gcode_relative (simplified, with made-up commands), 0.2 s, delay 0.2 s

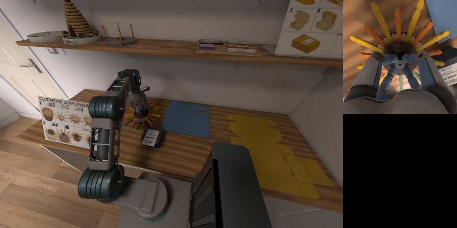R 301 -472 122, 0 0 -100, -25 97 0, 24, tips 0 -20 158, 21 0 158, 0 23 157, -22 0 157. Base. Head -78 44. Camera -43 83 675, 15 -70 -69, -98 -21 0

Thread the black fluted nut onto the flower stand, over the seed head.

G91 G1 X-0.4 Y-0.4 Z-0.2 A0.2 B-0.1 C21.1 S39.8
M100 (thumb) 0.0 -4.5 -0.8
M100 (index) 2.3 0.0 0.0
M100 (middle) 0.0 -0.2 -0.1
M100 (ring) -2.8 0.0 0.1
